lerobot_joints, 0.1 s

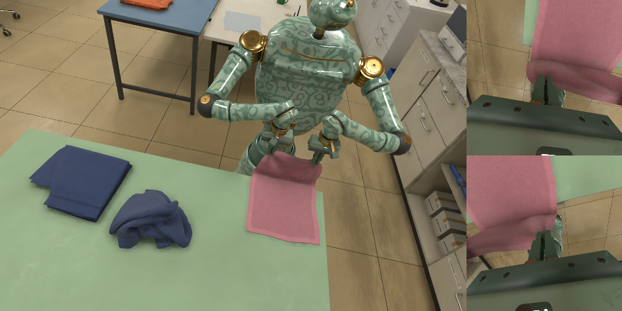R joints 69 25 -71 120 122 -137 140, 369 -75 933, 0 -1 -100, 0 -100 1, 5. L joints 68 32 -70 125 121 -136 135, 367 110 932, 0 1 -100, -1 -100 -1, 4. Torso joints 320. Base. Camera 1186 -218 1756, -68 0 -74, -16 98 14
{"right_j1.pos": 69.2, "right_j2.pos": 25.4, "right_j3.pos": -71.4, "right_j4.pos": 120.5, "right_j5.pos": 122.0, "right_j6.pos": -137.3, "right_j7.pos": 139.6, "right_grip.pos": 4, "left_j1.pos": 67.6, "left_j2.pos": 32.0, "left_j3.pos": -69.6, "left_j4.pos": 124.5, "left_j5.pos": 121.5, "left_j6.pos": -136.1, "left_j7.pos": 135.4, "left_grip.pos": 4, "t1.pos": 319.6, "forward.pos": 0.0, "left.pos": 0.0, "turn_left.pos": 0.0}

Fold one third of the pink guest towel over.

{"right_j1.pos": 69.2, "right_j2.pos": 25.4, "right_j3.pos": -71.4, "right_j4.pos": 120.5, "right_j5.pos": 122.0, "right_j6.pos": -137.3, "right_j7.pos": 139.6, "right_grip.pos": 5, "left_j1.pos": 67.6, "left_j2.pos": 32.1, "left_j3.pos": -69.6, "left_j4.pos": 124.5, "left_j5.pos": 121.5, "left_j6.pos": -136.1, "left_j7.pos": 135.4, "left_grip.pos": 0, "t1.pos": 319.6, "forward.pos": 21.9, "left.pos": 0.0, "turn_left.pos": 0.1}
